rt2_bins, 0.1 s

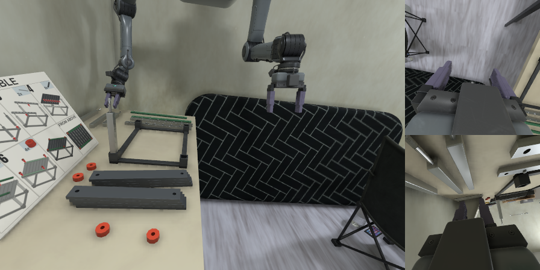R 56 -431 88, 79 0 -62, -1 100 0, 31. L 373 312 237, 20 10 -97, 1 -99 -10, 94. Base. Camera 992 -23 381, -91 8 -40, 4 99 12

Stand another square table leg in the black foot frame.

0 127 127 122 128 128 128 171 128 128 128 128 128 128 0 128 128 128
